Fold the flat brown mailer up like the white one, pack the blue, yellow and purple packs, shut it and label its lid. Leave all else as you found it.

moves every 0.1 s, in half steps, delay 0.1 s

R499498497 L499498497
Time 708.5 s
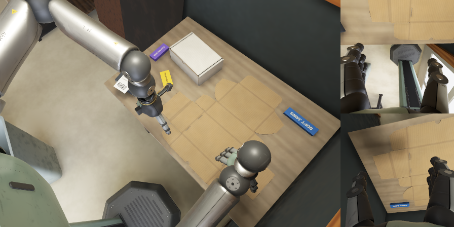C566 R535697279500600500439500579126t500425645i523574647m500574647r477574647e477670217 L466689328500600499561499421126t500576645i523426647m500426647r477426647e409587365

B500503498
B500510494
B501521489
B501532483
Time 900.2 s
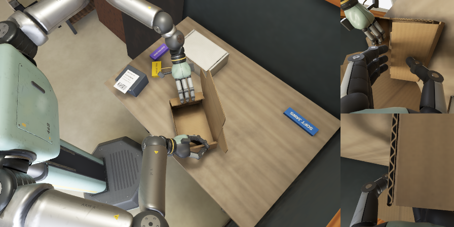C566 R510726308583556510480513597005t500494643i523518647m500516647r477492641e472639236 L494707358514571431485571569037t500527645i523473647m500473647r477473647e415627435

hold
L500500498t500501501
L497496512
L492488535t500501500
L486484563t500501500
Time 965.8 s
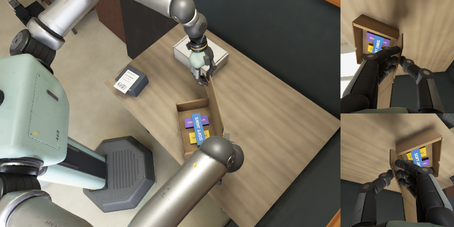C566 R524692297511595530404502530002t500486646i523505646m500506646r477510647e460614224 L513693369519595474584498554000t500510645i523497646m500494647r477491647e432609422

R480500512498554500500 L484498482502446502500
R480498514498554500500i500497499m500497499r500492497 L484498480502446502500
R480498514500554502500t500510496m500496499 L486498480502446502500
R482498514500552502500 L488498480500448502500i500505498m500505498r500505498
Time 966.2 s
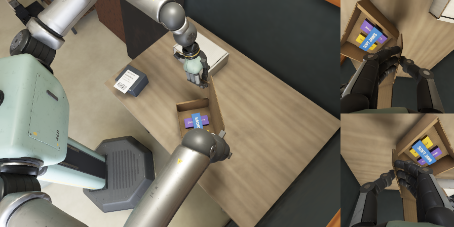C566 R520692299521595523421502561000t500489645i523504645m500506645r477509647e461615224 L510693366526595483560498580000t500511645i523497646m500494646r477492646e432609422

R484498516500552502500e510494534 L490498478500448502500
R486500518500552502500e508480542 L490498478500448502500
R486500516500552500500e504466546 L490500478500448500500
R484502516500550498500e504470544 L490502478498450498500e520494466
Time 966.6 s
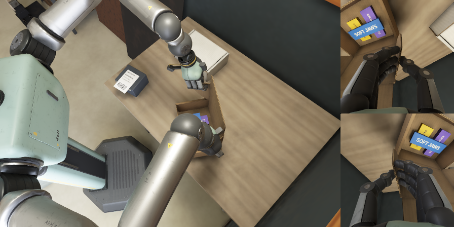C566 R517692303527595513455501589000t500489645i523504645m500506646r477508647e462610232 L508693362529596495519499598000t500511645i523496647m500494647r477492646e436609416

R482504514502548496500e504486536 L486504478498454494500e514482466
R480506512506542492500e504500522 L484506480500460490500e510484472
R476510508506534486500 L478510482500466484500e508496484
R472514504506524480500 L474514484500476480500
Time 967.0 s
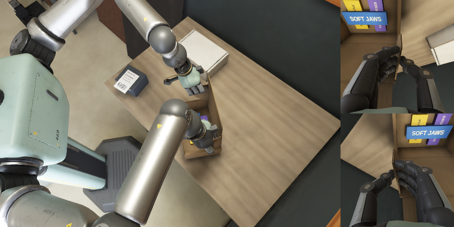C566 R514693306535594505487500599000t500489645i523504645m500506646r477508647e462608236 L506694358535593505486500599000t500511645i523496647m500494647r477493646e438606412

R468518500508514476500 L470518488498486476500
R466522494512504474500 L466522492496496472500
R466526492514498472500 L464528494496502468500
R466530492514496470500 L466532494496504468500
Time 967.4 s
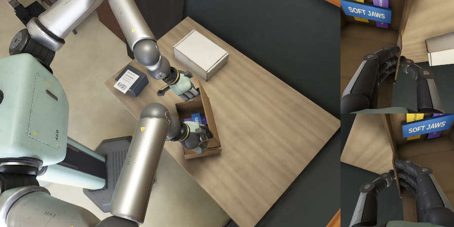C566 R508697306550586507495495600000t500489645i523504645m500506646r477508646e462610233 L501697357550586507477505597000t500510645i523496647m500494647r477493646e437608414

R468534494514496470500 L468534494496506468500i500506497r500504499
R470534494514496470500e504554474 L470536494496506468500
R474536494512494470500e504558478 L472540496498508470500e506554514
R476538494508492472500 L476540496502508472500
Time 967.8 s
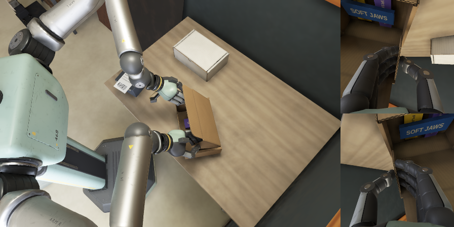C566 R502703305568571516490487599000t500490645i523504645m500506646r477508646e463618227 L494703356570571503482514597000t500510645i523496647m500494647r477493646e437615419

R478536496506492476500i500497498m500496498r500495498 L478540496504508474500
R482536498504492480500e498528480 L482540496502508478500
R484532498504494482500e500496496 L486536496502506484500i500508496r500503499
R486526498502498486500e506476526 L488530498502504488500
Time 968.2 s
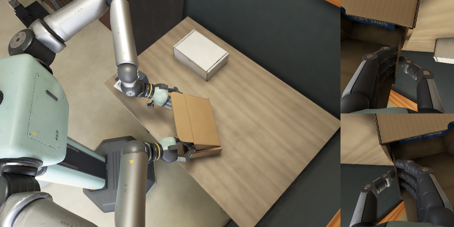C566 R497712304580555524481485597000t500490645i523505646m500506646r477507646e463627223 L489711355584555499491516598000t500510645i523495647m500494647r477493646e437626421

R492518496502500492500i500495498r500496499e510466538 L492522498502502492500
R496508498502500496500e508470534 L496512498504502496500
R496504500500498498500e504480524 L498508498502502498500e510486484
Re502490512 Le506488490
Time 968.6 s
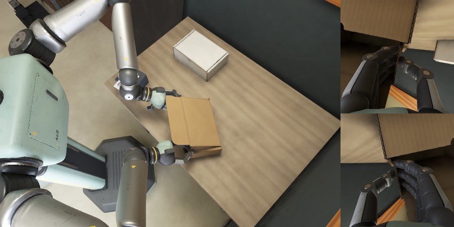C566 R496715304583550525479486597000t500490645i523504645m500506646r477508647e464622230 L488715355587549498493515599000t500510645i523495647m500494647r477493646e440622416

hold
hold
L498498498500500500500
hold
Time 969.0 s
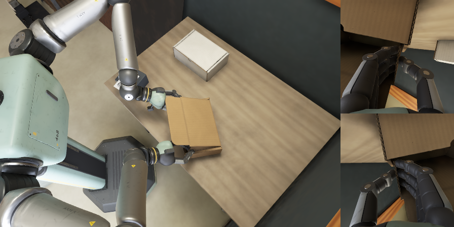C566 R496715304583549525479486597000t500490645i523505645m500506646r477508647e464621230 L488715355587549498493515599000t500510645i523495647m500494647r477493646e440622416

hold
hold
L498498498500500500500
Lt500489495i500509496
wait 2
Rt500509496 Lm500505498
Rt500504498i500498499m500498499r500498499 Lt500495498i500504498m500502499r500502499
Rt500499500i500501500m500501500r500501500 Lt500501500i500499500m500499500r500499500
hold
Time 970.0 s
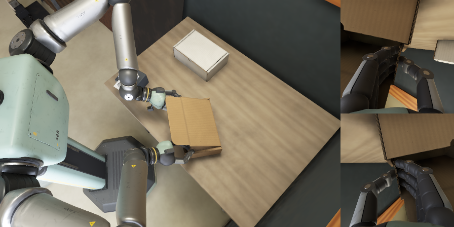C566 R496715304583550526479486597000t500489645i523505645m500506646r477508647e464621230 L488715355588548498493516598000t500511645i523495647m500494647r477492646e440622416

Ri500501500m500501500r500501500 Li500499500m500499500r500499500
Rt500499500i500501500m500501500r500501500 Lt500501500i500499500m500499500r500499500
Rt500499500i500502500m500502500r500502500 Li500498500m500498500r500498500
Rt500495500i500507500m500506500r500506500 Lt500505499i500494500m500494500r500495500
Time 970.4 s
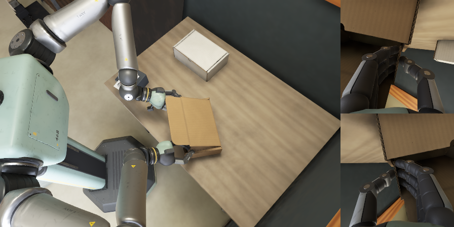C566 R496715304583550526479486597003t500487645i523506646m500507646r477509647e464621230 L488715355587549498493516598003t500513646i523494647m500493647r477491646e440622417

Rt500491500i500511501m500510501r500509500 Lt500509499i500489500m500490500r500491500
Rt500486499i500514501m500513501r500511500 Lt500513499i500487500m500488500r500489500
Rt500487499i500514501m500513501r500512500 Lt500513499i500486500m500488500r500487500
Rt500488499i500514500m500513500r500513500 Lt500511500i500487500m500488500r500487500
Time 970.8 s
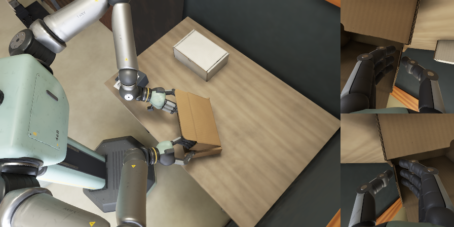C566 R496715304583550526479486597022t500478645i523517646m500518647r477518647e464621230 L488715355587549498493516598021t500522645i523484647m500483647r477482646e440622417

Rt500493500i500510500m500510500 Lt500508500i500489500m500489500r500490500
Rm500506500 Lm500493500
Lt500502500
Lt500501500
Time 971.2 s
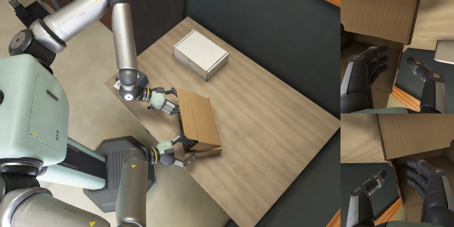C566 R496715304583550526479486597042t500469645i523529646m500529647r477529647e464621230 L488715355587549498493516599042t500531645i523471647m500471647r477471646e440622417

hold
R498492500502500502500 L498494500500502502500
R500482500502498506500e488506458 L500488500498504508500e486486520
R500476500502496510500e480514440 L502482498496504512500e474494538
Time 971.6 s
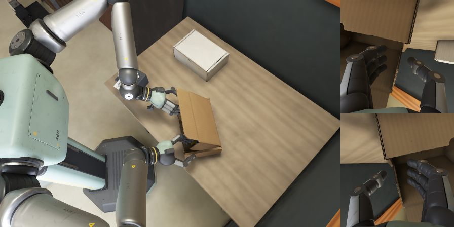C566 R496714304582551527479484596042t500469645i523529646m500529647r477529647e463622226 L488714355586551497494516599042t500531645i523471647m500471647r477470646e438620418

R500474500504496512500e478514442 L502476500494504512500e472492540
R500464500506494516500e470504434 L500466500492506512500e460484544
R498452498510490522500e459496424 L496458500486510516500e444484562
R494446496514486524500e447486418 L492450500482512518500e425490577
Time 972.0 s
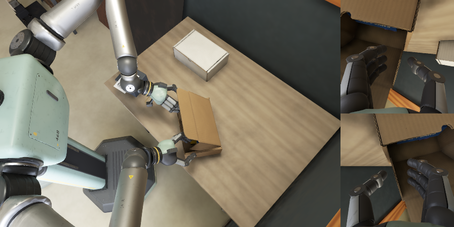C566 R497707304573560533476477594042t500469645i523529646m500529647r477529647e456623211 L489708355580559489497522597042t500531645i523471647m500471647r477470646e429618429

R492444492516482524500 L490446504478514518500e417502579
R492446484520478524500 L488448510476518516500e405526583
R494450474524476522500 L488452518472524514500e387540585
R496454474530482524500 L484460534474530514500e386536569
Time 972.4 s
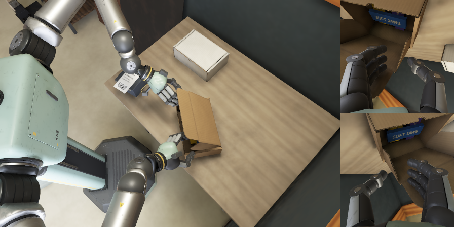C566 R495695301555565553468458585042t500469645i523529646m500529647r477529647e440622192 L486697357569565467506540592042t500531645i523471647m500471647r477470646e408622447

R496456480532492532500 L482466548482536516500
R498462488532504542500 L478478562498542518500
R502468496528516548500 L475496574514548522500
R504470498528520550500 L477504576524552524500
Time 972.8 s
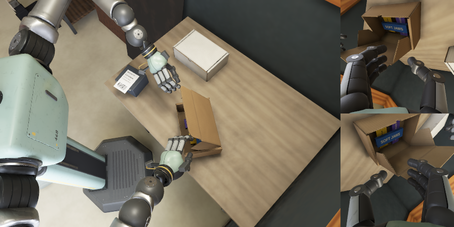C566 R494688298540563566481435574042t500469645i523529646m500529647r477529647e432623185 L482692368551570449525545586042t500531645i523471647m500471647r477470646e393624454

R502472500528522550500 L479502572528552524500
R500472498526522550500 L486494552532552520500e554440468
R498472496526522550500 L498484528534552516500
R500470496528522550500 L514476498536552510500
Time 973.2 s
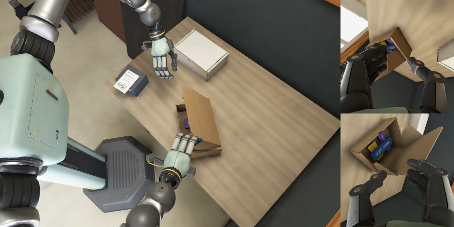C566 R495680298526561575525421556042t500469645i523529646m500529647r477529647e430624184 L479691382516587453556531577042t500531645i523471647m500471647r477470646e400613449

R500472496528522550500e496500498 L526468472536552506500
R500472498528520550500e496500496 L534464458536552502500
R498470498528520550500e496512496 L536462454536552500500
R496474498524520546500 L534464456532548498500
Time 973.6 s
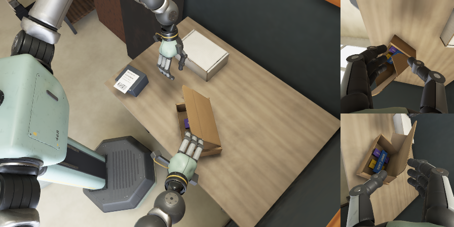C566 R495674298517552584562429532042t500469645i523529646m500529647r477529647e428625182 L486684375499597475582515555042t500531645i523471647m500471647r477470646e419596428

R498474500522520542500 L528468460528542498500
R498478502520516536500 L520474470522534500500
R498484502516510526500 L514480480516524500500
R498490502508506514500 L508488490510514498500
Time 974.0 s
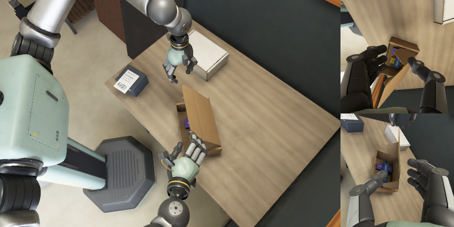C566 R495670297514543589582445514042t500469645i523529646m500529647r477529647e427628181 L491679367496600493594507533042t500531645i523471647m500471647r477470646e428587409

R498496504502504506500 L502496498504506498500
R496498504
L496500504500500500500
hold
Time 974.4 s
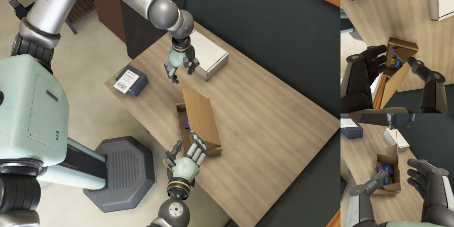C566 R495669298514543589584447512042t500469645i523529646m500529647r477529647e427628181 L491678367496600495595505530042t500531645i523471647m500471647r477470646e428586407

hold
L498498500
R498498502
hold
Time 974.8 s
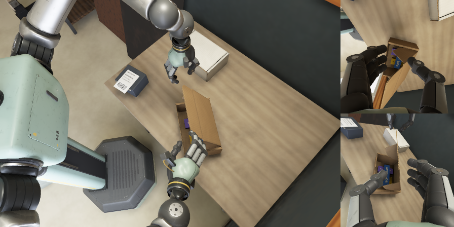C566 R495669298514543589584447512042t500469645i523529646m500529647r477529647e427628181 L492678367496600495595505530042t500531645i523471647m500471647r477470646e429586407

hold
R500498506
R506508526500498502500 Lt500504500i500496500m500496500r500496500
R510518548500498504500 Lt500506500i500494500m500494500r500494500
R510526564500498504500 Lm500494500
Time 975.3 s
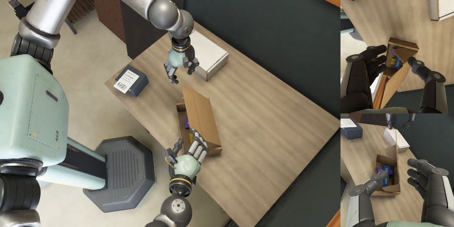C566 R496672303513543589585449512042t500469645i523529646m500529647r477529647e432628184 L491678367496600495595505530047t500533645i523468647m500468647r477468646e429586407

R508528568e556496546
R504526560
R502518544500500500500
R498508522
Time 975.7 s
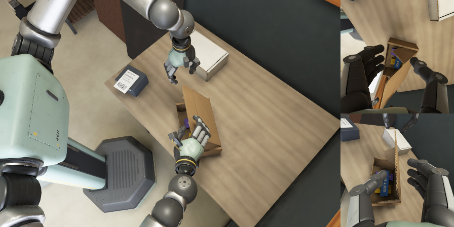C566 R499677315512543589585450513042t500469645i523529646m500529647r477529647e441628192 L492678367496600495595505530054t500536645i523465647m500465647r477465646e429586407

R498500506
R498498500
hold
hold
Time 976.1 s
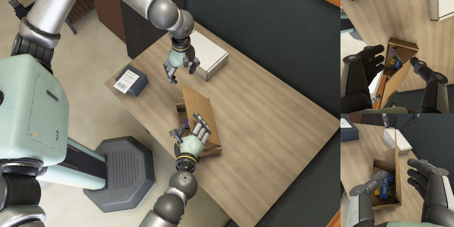C566 R499678316512543590585450513042t500469645i523529646m500529647r477529647e442628193 L492678367496600495595505530054t500537645i523465647m500465647r477465646e428586407

hold
L498500502
L498500504
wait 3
R498500506t500503500i500497500m500496500r500496500
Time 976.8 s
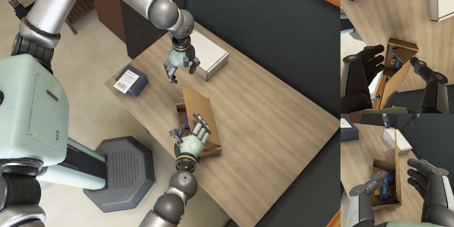C566 R499678316512543590585450513042t500469645i523529646m500529647r477529647e442628193 L492678368496600495595505530054t500537645i523465647m500465647r477465646e429586407

R498502512t500505500i500495500m500495500r500495500
R500504514m500495500r500495500
R500506514t500505500i500495500m500495500r500495500
R498506514t500505500i500495500m500495500r500495500
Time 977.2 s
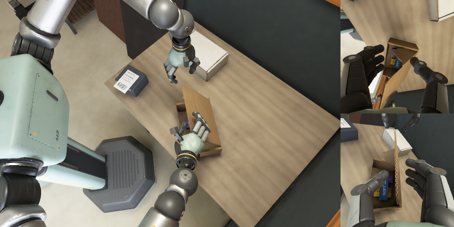C566 R499679319512543590585450513033t500474645i523524646m500524647r477524647e444629194 L492678368496600495595505530054t500537645i523465647m500465647r477465646e429586407

R498504512t500505500m500495500r500495500
Rt500505500i500496500m500495500r500495500
Rt500505500i500496500m500495500r500495500
Rt500505500i500496500m500495500r500495500
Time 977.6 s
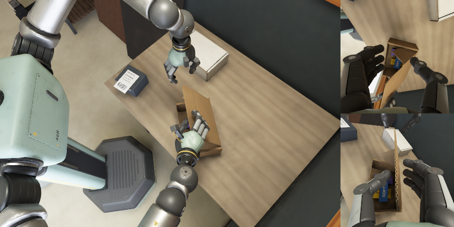C566 R499680320512543590585450513022t500479645i523519646m500518647r477519647e445629195 L492678368496600495595505530054t500537645i523465647m500465647r477465646e429586407

Rt500504500i500496500m500495500r500495500
Rt500504500i500496500m500495500r500495500
Rt500504500i500496500m500495500r500495500
Rt500504500i500495500m500495500r500495500
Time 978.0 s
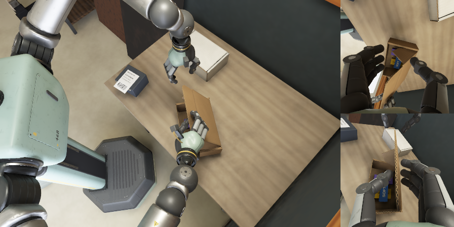C566 R499680320512543590585450513012t500483645i523515646m500513647r477513647e445629195 L492678368496600495595505530054t500537645i523465647m500465647r477465646e429586407

R498498502500500498500t500504500i500495500m500495500r500495500
R494500500500500488500t500504500i500495500m500495500r500495500
R488504500504500476500t500504500i500495500m500494500r500495500
R482510498508500460500t500504500i500495500m500499500r500495500
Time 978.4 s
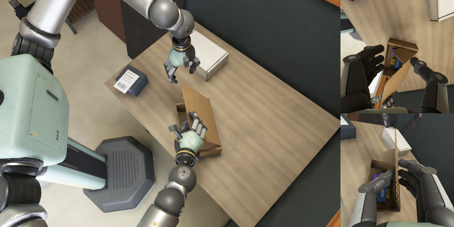C566 R498680320515541590581442512003t500488645i523510647m500508647r477508647e444630194 L492678368496600495595505530054t500537645i523465647m500465647r477465646e429586407

R478514498508500446500t500504500i500495500e482526480 L496498500
R478516498510500440500t500504499i500498499m500496499r500498499e486534482
R480520498510500440500t500512494i500492496m500491496r500494497e488542488 Le504504496
R484524500510500440500t500521488i500486493m500487494r500490494e494544494
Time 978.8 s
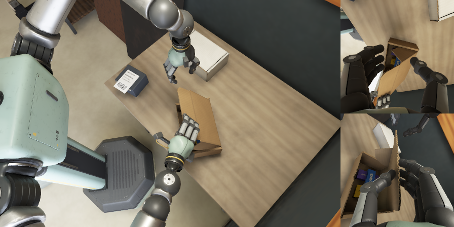C566 R494683319530525592549413508000t500489645i523511648m500506647r477504646e439637190 L491678367496600495595505530054t500537645i523465647m500465647r477465646e428587407

R488524500510500438500t500523486i500482491m500487493r500490494
R492526500510500438500i500480491m500486494r500492496
R494526502510500438500t500522488r500494498
R494526502510500436500r500495498
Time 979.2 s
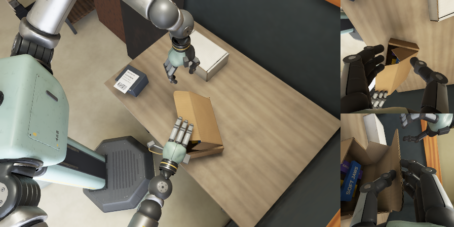C566 R492688319536503593506400501000t500490644i523512648m500506647r477499644e440649191 L492678367496600495595505530054t500537645i523465647m500465647r477465646e429587407

R498524502510502436500e520556534
R500524502510502440500e524552540
R502524504508500442500e522554544 L498500498500500498500
R504524504508500444500e518554544 L496498478504504488500
